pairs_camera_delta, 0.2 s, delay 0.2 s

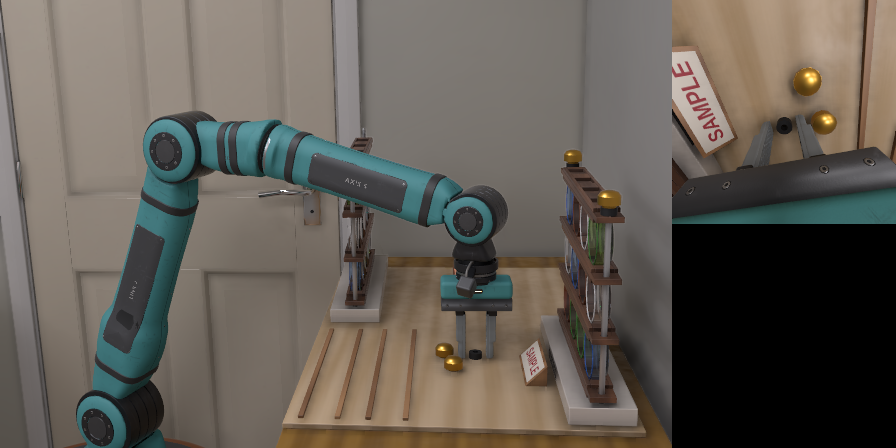R 227 204 1428, 3 97 23, -99 1 10, 33. Camera 560, -3 -97 -23

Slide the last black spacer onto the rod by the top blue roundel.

position x=+0 y=+1 z=+0 grip=-33
